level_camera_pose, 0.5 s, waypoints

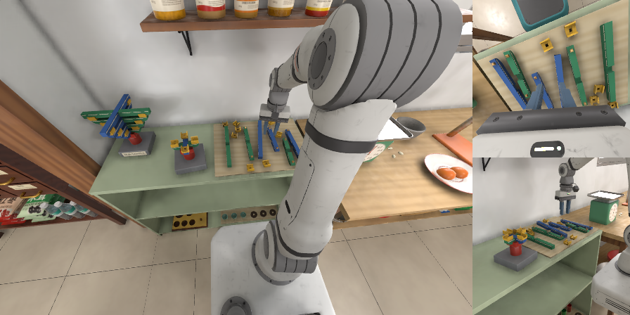R 147 467 515, 0 100 0, -99 -1 15, 32. Base. Camera 610, 0 78 62, 100 0 0
R537617379500600500401499515032 B500500500

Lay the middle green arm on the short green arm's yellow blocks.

R564637383501600501400501496032
